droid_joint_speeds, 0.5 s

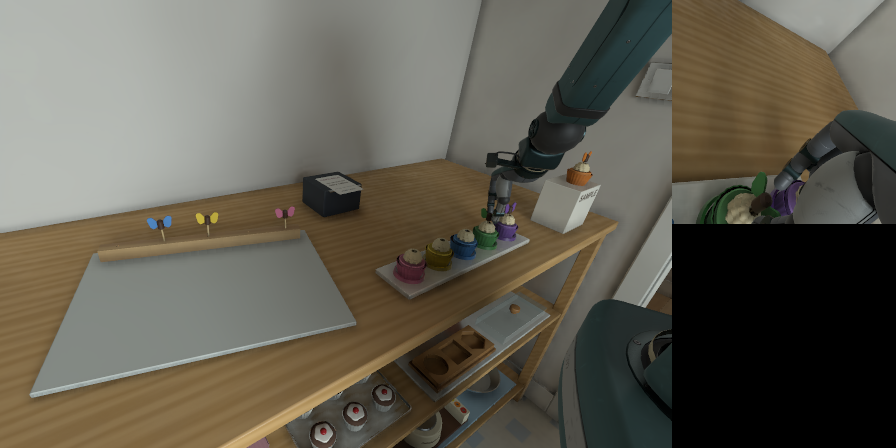R joints 74 30 118 -5 0, 226 -510 909, 0 0 -100, 28 -96 0, 16, tips 16 25 124, 15 68 125, 6 44 72. Torso joints 636. Base. Camera 268 265 1213, 36 -81 -47, -90 -44 7

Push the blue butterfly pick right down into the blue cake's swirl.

[0.04, 0.07, -0.15, 0.08, -0.01, 0.83, 0.000, 0.000, 0.000, 0.000, 0.000, 0.000, 0.000, 0.000, 0.003, 0.000, 0.000, 0.000, 0.000]
